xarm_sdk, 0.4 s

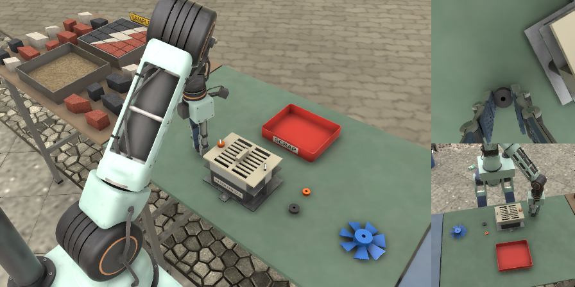R 467 214 45, -1 0 -100, -25 -97 0, 25. Base. Camera -88 -404 812, 52 52 -68, 67 -74 -6
arm.set_servo_cartesian([467.2, 213.8, 44.6, 179.8, 0.5, -14.5])
arm.set_gripper_position(153)
base.move(0.0, 0.0, 0.0)

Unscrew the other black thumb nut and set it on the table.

arm.set_servo_cartesian([466.2, 215.3, 22.2, 179.9, 0.1, -16.3])
arm.set_gripper_position(259)
base.move(0.0, -0.1, 0.0)
